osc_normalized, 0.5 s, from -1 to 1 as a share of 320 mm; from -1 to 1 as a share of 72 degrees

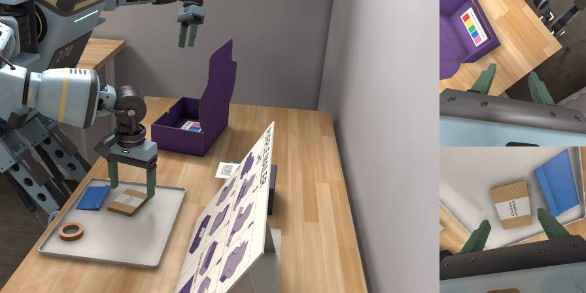R 465 -465 46, 0 -1 -100, -98 21 0, 88. L 428 211 216, -6 -42 -90, -63 72 -30, 60. Base. Camera 815 -1403 656, -14 88 -45, 98 18 4

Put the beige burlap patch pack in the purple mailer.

[0.000, 0.002, -0.079, 0.000, 0.000, 0.000, -0.59, 0.000, 0.000, 0.000, 0.000, 0.000, 0.000, -0.10, 0.000, 0.000, 0.000]
